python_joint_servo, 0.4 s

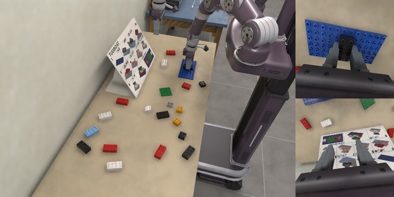R joints -18 39 12 81 0 48 18, 507 -48 308, 0 0 -100, 0 100 0, 54. L joints -53 70 27 63 0 21 54, 318 -154 32, 0 0 -100, -1 100 0, 30. Torso joints 832. Base. Camera 261 1095 954, 17 -68 -71, -96 -27 2
right.servo_j([-0.306, 0.688, 0.211, 1.415, -0.002, 0.831, 0.307])
right.gripper.move(0.054)
left.servo_j([-0.927, 1.219, 0.464, 1.102, -0.001, 0.361, 0.941])
left.gripper.move(0.030)
torso.move(0.832)
base.move(0.000, 0.000, 0.000)

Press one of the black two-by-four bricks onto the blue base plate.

right.servo_j([-0.303, 0.694, 0.209, 1.407, 0.000, 0.836, 0.303])
left.servo_j([-0.924, 1.256, 0.456, 1.074, 0.007, 0.362, 0.930])
left.gripper.move(0.019)
torso.move(0.831)
